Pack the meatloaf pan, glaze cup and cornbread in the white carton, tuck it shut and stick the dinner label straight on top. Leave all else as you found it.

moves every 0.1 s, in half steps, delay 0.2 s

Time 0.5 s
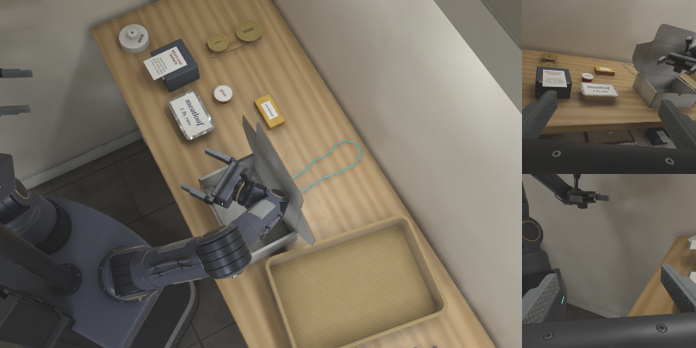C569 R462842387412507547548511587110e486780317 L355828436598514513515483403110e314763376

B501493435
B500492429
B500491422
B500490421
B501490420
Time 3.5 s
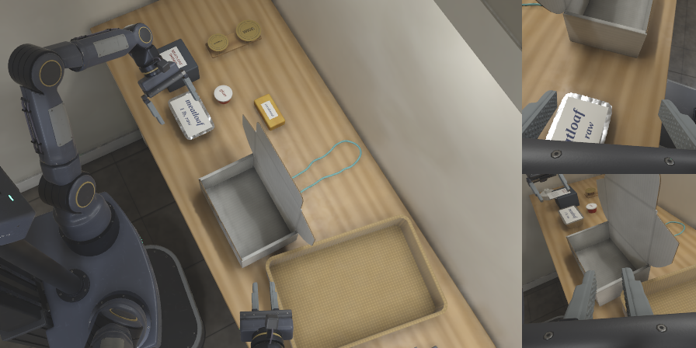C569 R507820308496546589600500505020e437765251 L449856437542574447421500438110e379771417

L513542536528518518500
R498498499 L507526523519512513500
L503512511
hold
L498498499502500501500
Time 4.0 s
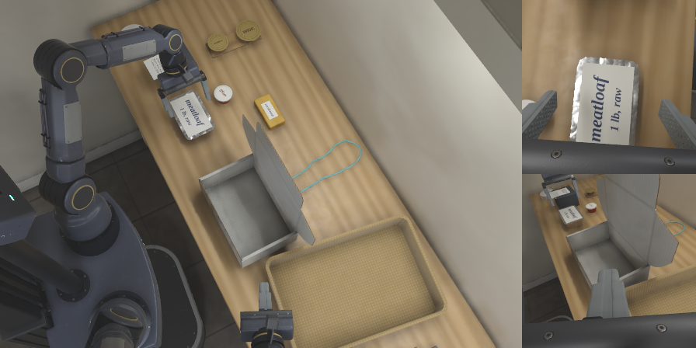C569 R507820308496546589600500505000e437764251 L454868446520591463412500453110e390776423

hold
hold
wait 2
R496498499 L496498499
R495498496 L494498498
hold
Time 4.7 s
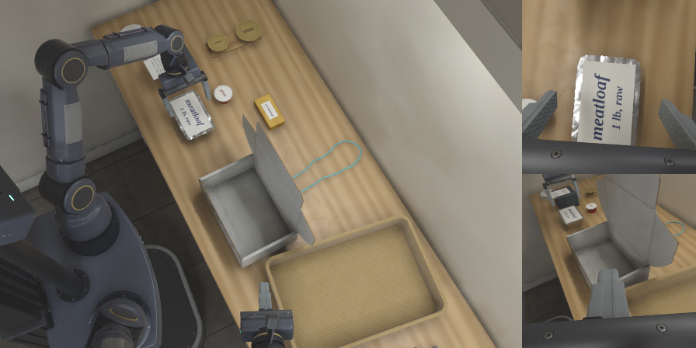C569 R507820308495546589600500505000e437765251 L454868446519591464412500453110e390776423

hold
R498500499 L499498497
hold
L499508497
L498526499
L500550500
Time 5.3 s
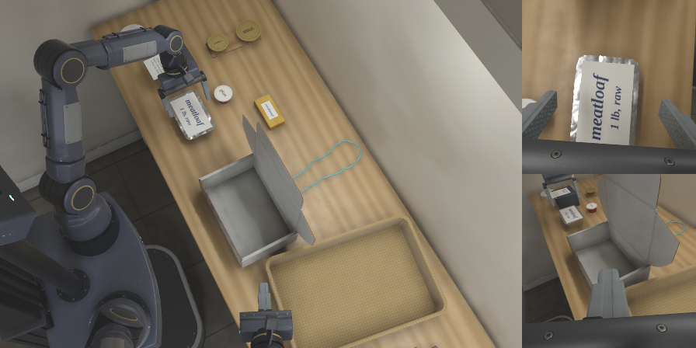C569 R507820308495545589600500505000e436764251 L453868446519591464412500453110e390775423

L501574498500498500500
L501578498
L499566497
L498550499500500500496
L498540499
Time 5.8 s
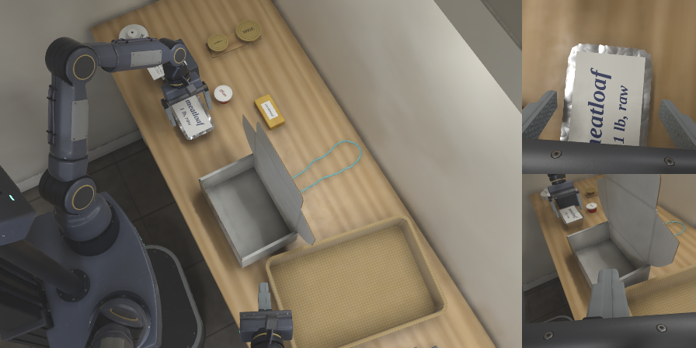C569 R507820308495546589600500505000e436764251 L454882446519591464412500452110e394780428

L498526499
hold
L498500499501500498496
L498498499501500498496
L499498497500500500496
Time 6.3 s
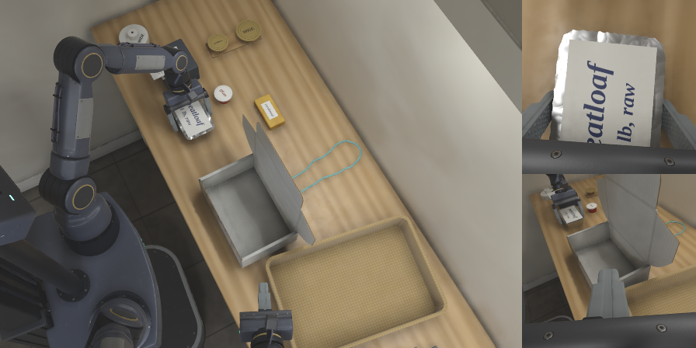C569 R507820308495546589600500505000e436764251 L454891446519591464412500452104e397785432

L501498498500500500496
L499498497500500500496
L498498499500500500496
hold
L498498499500500500496
L498488499
L498468499
L501438498
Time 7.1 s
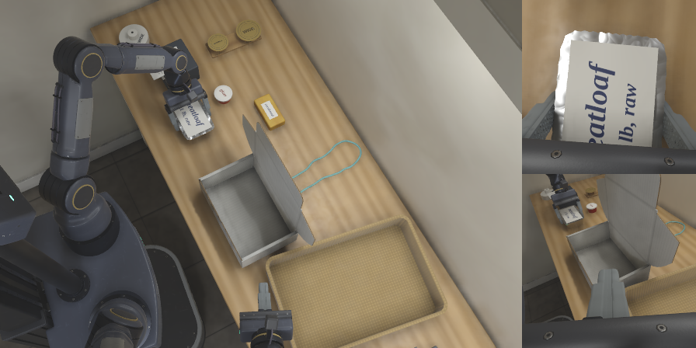C569 R507820308495545589600500505000e436764251 L454891446520591464412500452098e397785432

L499410497e472466470
L504400489e471464465
L514402471e477464461
L529428444e490470465
L541458419e499478470
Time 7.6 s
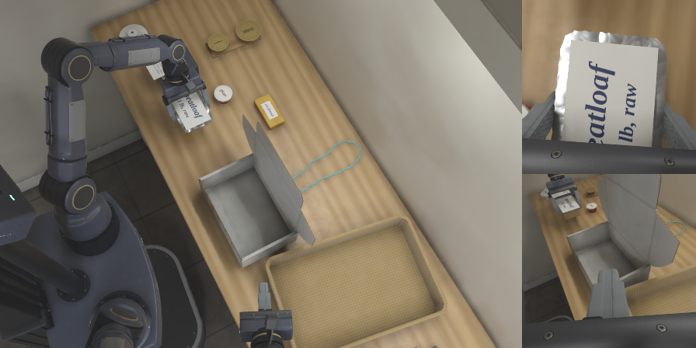C569 R506820308495546589600500505000e436764251 L454875445520591464412500452098e392778426

L550478405e509486478
L550490400
L550492399
L552494399
L553494402
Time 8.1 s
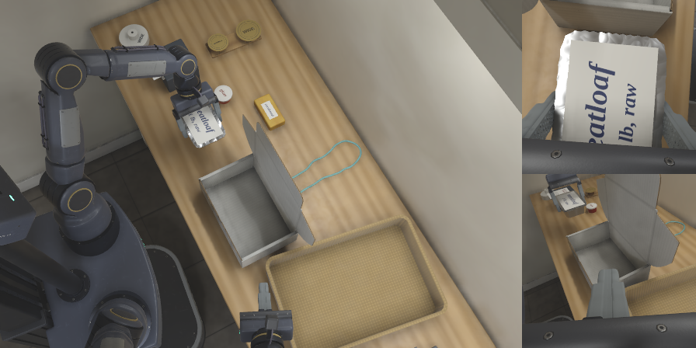C569 R507820308495546589600500505000e436764251 L465865425519591464412500452098e392772418

L553494404
L556494400
L557494403
L555496409
L555496411
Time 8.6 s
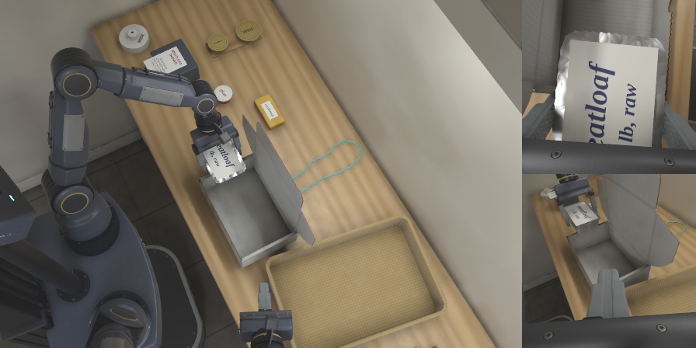C569 R507820308495546589600500505000e436764251 L478864402519591464412500452098e401772414

L546496425
L532494447
L518494472e520508496
L506496489
hold
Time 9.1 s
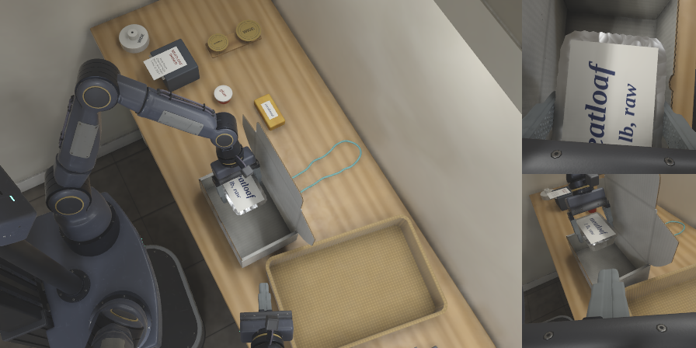C569 R507820307495545589600500505000e436764251 L494864378519591464412500452098e414773408

hold
hold
hold
L497512501
L497530501
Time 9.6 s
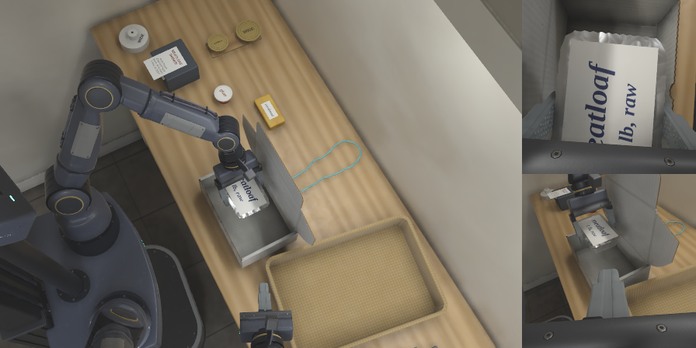C569 R507820308495545589600500505000e436764251 L495864377519591464412500452098e414774409

L497554501
L498566499
L496572499
L497568501
L497552503
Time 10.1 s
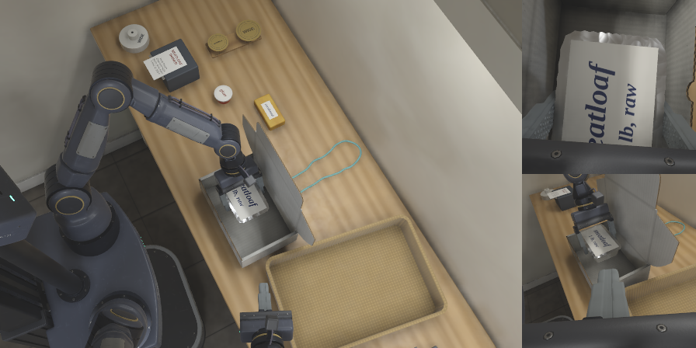C569 R507820308495545589600500505000e436764251 L495877377520591464412500452098e419777410

L497538501
L496524499
L496522499500500500512
L497512501
hold
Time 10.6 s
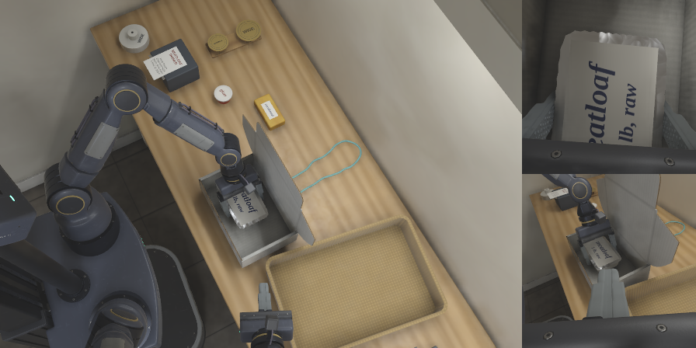C569 R507820308495545589600500505000e436764251 L495889377520591464412500452098e426783412

hold
hold
L498500499
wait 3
L497478501
L497452501
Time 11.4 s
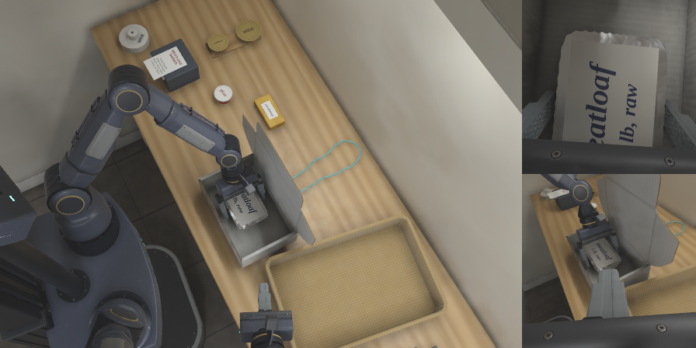C569 R507820308495545589600500505000e436764251 L495890377519591464412500452110e427784412

L498418499e461466491
L496396501500500500472e449460489
L487396515500498500500e441462493
L472418533500496500500
L455452561500492500500
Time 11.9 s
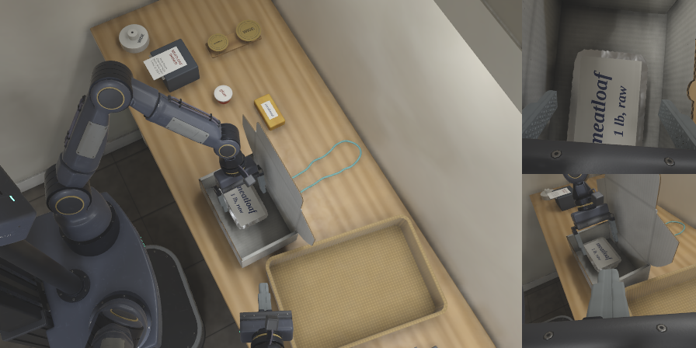C569 R507820307495545589600500505000e436764251 L494872377520591464412500452110e419777410

L436480584500488500500
R497498501 L423498599498484499500
L419504604498484499500
L420506608498484499500
L424506610500484500500
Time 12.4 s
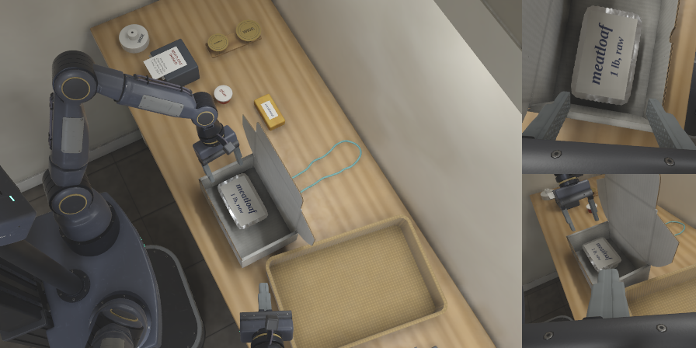C569 R507820308495545589600500505000e436764251 L480864397524591466418500443082e401770412

L435506613500482500500
L450506620500482500500
L475506627500482500500
L499506630498482499500
L523508630498482499500e533540553
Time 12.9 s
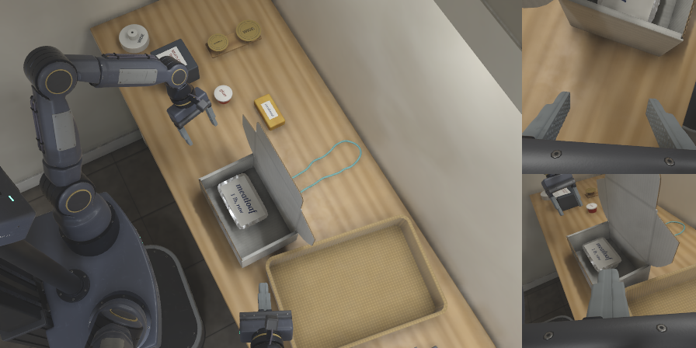C569 R507820308495545589600500505000e436765251 L463865427530590469428500431082e388769414

L540506623501482498500
L548506617501484498500
L545504601500486500500
L536502577500488500500
L525500552501492498500
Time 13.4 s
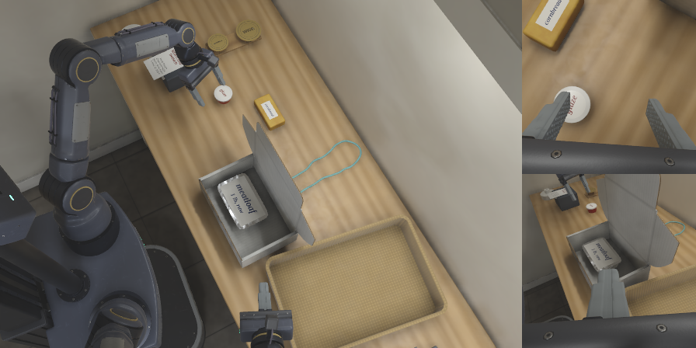C569 R507820308495546589600500505000e436764251 L471867460535590472439499421082e397780427

L511500525
hold
hold
hold
hold
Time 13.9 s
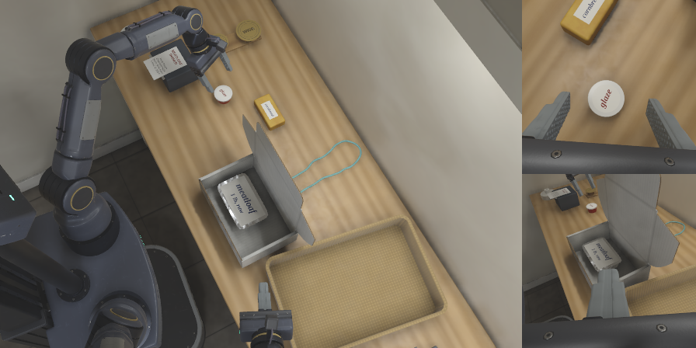C569 R507820308495546589600500505000e436764251 L475868469536589474443500418082e403787432

hold
L501496498
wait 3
L504516495
L509536492
L509564490
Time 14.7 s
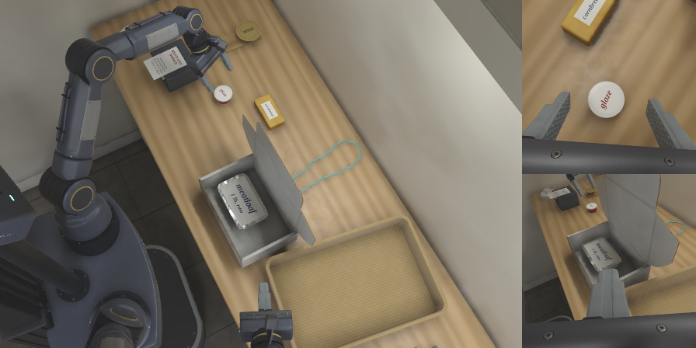C569 R507820308495546589600500505000e436764251 L476868469536589474443500418082e403787432

L509580492
L504576495
L501558498502498501497
L498546499
L499534497500500500500
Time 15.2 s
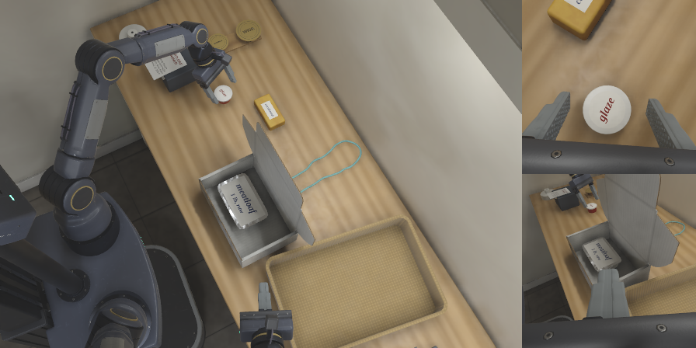C569 R507820308495546589600500505000e436764251 L478884468536589474442500418082e407793436

L498518499
L498504499500500500497
hold
L499496497500500500497
hold
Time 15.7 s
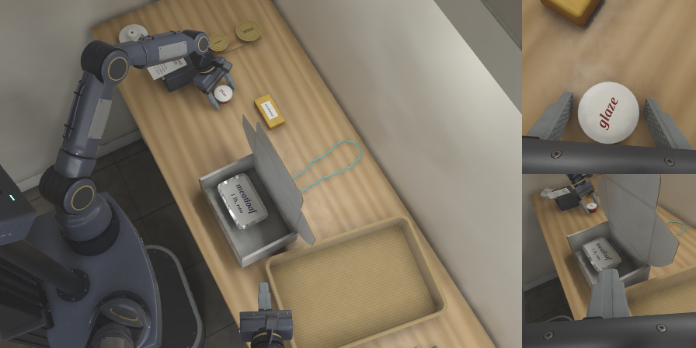C569 R507820308495546589600500505000e436764251 L478892468536590474443500418076e408797438

L499498497501500498497
hold
L498498499500500500497
hold
L498498499500500500497
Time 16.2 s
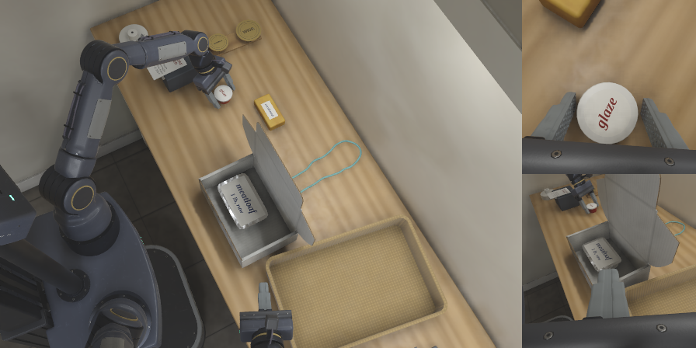C569 R507820308495546589600500505000e436764251 L478891468537589475443500418070e408796438

hold
L498498499500500500497
hold
L499500497500500500497
L499498497
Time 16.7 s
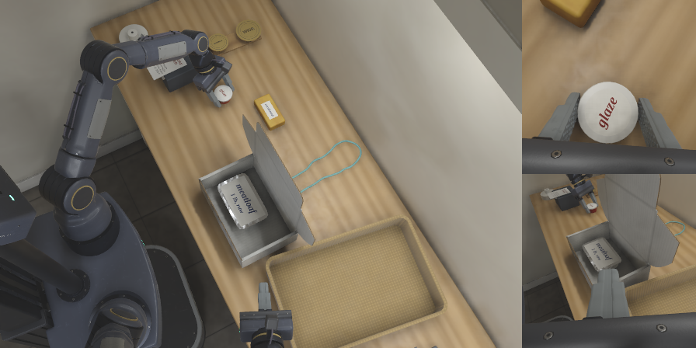C569 R507820308495546589600500505000e436764251 L478891468537590474443500418061e408796438

L498498499500500500497
hold
L498498499
L499480497
L499458497
L499426497
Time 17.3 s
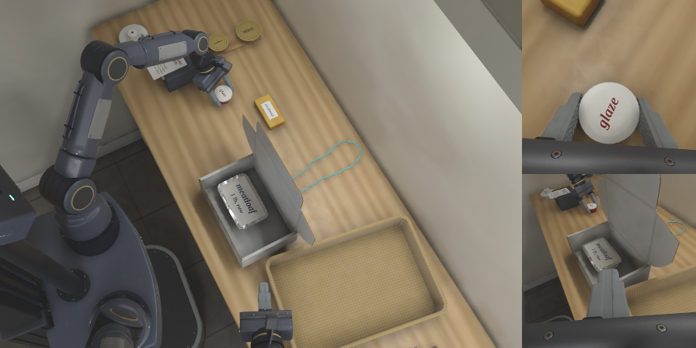C569 R507820308495546589600500505000e436764251 L478891468536590474443500418057e408796438

L499400496
L499398472500504500500
L497414444500508500500
L498446411500510500500e471450461
L498472384500512500500e469452460
